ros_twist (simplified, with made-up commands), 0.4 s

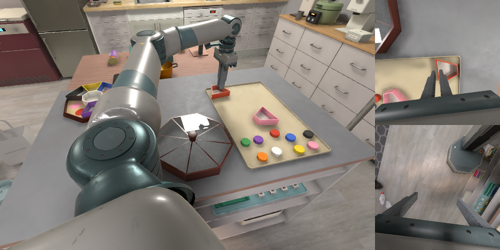R 438 -394 294, 0 0 -100, 0 100 0, 128. L 586 656 84, -1 -1 -100, 16 99 -1, 12. Base. Head 62 44. Camera 93 73 537, 33 63 -70, 88 -47 0

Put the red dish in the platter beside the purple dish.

right_twist: {linear: {x: -0.001, y: 0.000, z: 0.000}, angular: {x: 0.00, y: 0.00, z: 0.00}}
right_gripper: {position: 0.128}
left_twist: {linear: {x: 0.007, y: -0.001, z: -0.027}, angular: {x: 0.00, y: 0.00, z: 0.00}}
left_gripper: {position: 0.013}
cmd_vel: {linear: {x: 0.000, y: 0.000}, angular: {z: 0.000}}
head: {pan: 0.00, tilt: 0.00}
